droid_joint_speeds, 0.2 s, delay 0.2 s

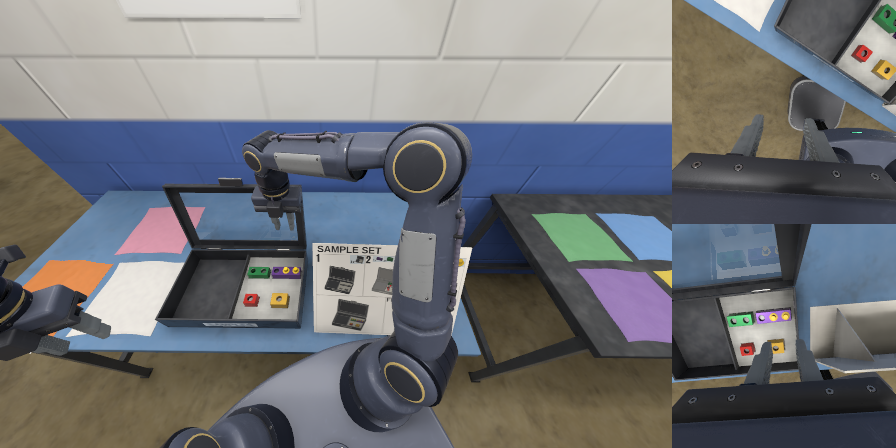R joints -21 31 7 85 -22 75 61, 471 -67 280, 0 0 -100, -43 -90 0, 28. L joints 16 -9 10 107 -18 80 -3, 316 323 332, 0 0 -100, 1 -100 0, 50. Torso joints 587. Base. Head -24 49. Camera 43 -31 749, 60 -27 -75, -41 -91 0

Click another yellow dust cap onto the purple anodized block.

[0.29, -0.34, -0.10, 0.05, 0.04, 0.13, -0.39, 0.74, 0.00, 0.00, 0.00, 0.00, 0.00, 0.00, 0.00, 0.55, 0.000, 0.000, 0.000, 0.00, 0.00, 0.00]
